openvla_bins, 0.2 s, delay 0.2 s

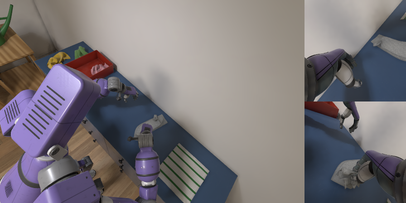R -57 208 954, -16 53 83, 20 -81 55, 0, tips 14 36 125, 21 51 126, 4 52 125, -13 47 122. L -153 -13 1055, -16 53 83, -89 28 -35, 46, tips 15 -17 124, 21 -77 125, 4 -77 125, -13 -78 122. Base. Camera 1000, 16 -53 -83

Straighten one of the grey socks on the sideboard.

130 122 135 127 131 133 0 128 128 128 128 128 128 128 128 128 128 128 128 128 128 128 128 128 128 122 128 128 128 128 128 128 128 128 128 128 128 128 128 128 128
